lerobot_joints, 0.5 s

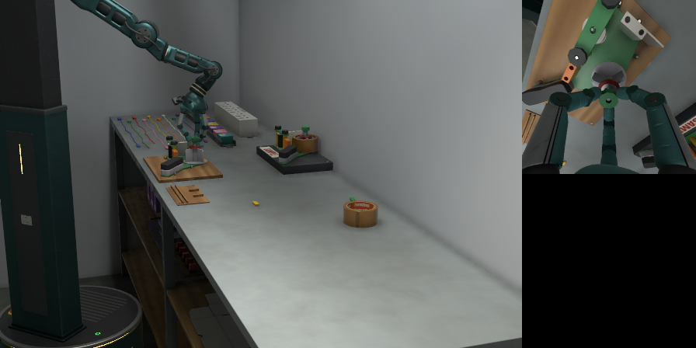R joints 62 48 21 -14 -106 -21, 262 -402 907, 0 0 -100, 75 -66 0, 26, tips 0 -22 152, 18 11 152, -18 10 153. Torso joints 835. Base. Camera -2024 -1818 1526, 86 43 -27, 45 -89 0
{"j1.pos": 62.2, "j2.pos": 47.7, "j3.pos": 20.9, "j4.pos": -14.1, "j5.pos": -106.3, "j6.pos": -20.5, "grip.pos": 17, "thumb_x.pos": 0.0, "thumb_y.pos": -21.9, "thumb_z.pos": 152.4, "index_x.pos": 18.4, "index_y.pos": 10.6, "index_z.pos": 152.3, "middle_x.pos": -17.6, "middle_y.pos": 10.2, "middle_z.pos": 152.6, "t1.pos": 835.5, "forward.pos": 0.0, "left.pos": 0.0, "turn_left.pos": 0.0}

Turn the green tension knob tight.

{"j1.pos": 57.5, "j2.pos": 32.1, "j3.pos": 52.3, "j4.pos": -36.1, "j5.pos": -102.2, "j6.pos": -66.1, "grip.pos": 20, "thumb_x.pos": 0.0, "thumb_y.pos": -23.9, "thumb_z.pos": 152.4, "index_x.pos": 19.4, "index_y.pos": 11.6, "index_z.pos": 152.3, "middle_x.pos": -18.7, "middle_y.pos": 11.2, "middle_z.pos": 152.6, "t1.pos": 835.5, "forward.pos": 0.1, "left.pos": 0.0, "turn_left.pos": 0.0}
